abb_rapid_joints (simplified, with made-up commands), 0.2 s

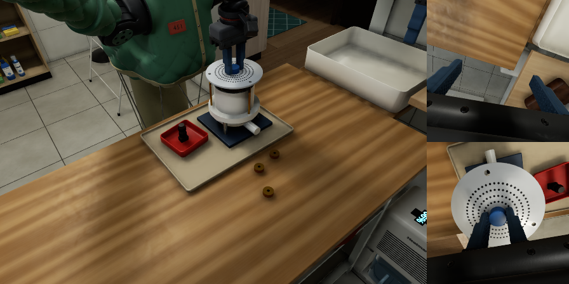R joints -37 136 55 128 -58 74 73, 560 -158 190, 0 1 -100, -10 -100 -1, 27. L joints 119 21 -102 71 116 -98 49, 886 55 321, 0 0 -100, 0 100 0, 110. Torso joints 475. Camera 1071 -658 604, -56 46 -69, 67 75 -5
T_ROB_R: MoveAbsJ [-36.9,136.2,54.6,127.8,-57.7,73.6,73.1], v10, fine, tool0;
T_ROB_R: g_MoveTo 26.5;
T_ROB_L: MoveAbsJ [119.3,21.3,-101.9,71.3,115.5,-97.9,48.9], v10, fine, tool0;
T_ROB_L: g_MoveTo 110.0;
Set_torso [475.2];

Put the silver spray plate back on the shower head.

T_ROB_R: MoveAbsJ [-37.5,136.3,53.9,128.4,-58.7,72.6,73.5], v20, fine, tool0;
T_ROB_R: g_MoveTo 16.8;
